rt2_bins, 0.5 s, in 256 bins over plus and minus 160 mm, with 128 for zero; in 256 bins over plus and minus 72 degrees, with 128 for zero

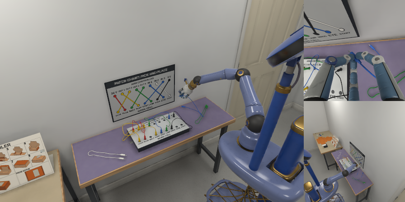R 731 -16 197, 59 9 -80, -54 -69 -48, 7, tips 0 -8 144, 12 5 146, -12 5 146. Base. Camera -338 996 1157, 69 -45 -57, -58 -82 -6

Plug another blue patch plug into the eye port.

0 93 170 136 96 141 169 255 128 128 128 127 128 128 128 128 127 128 128 128
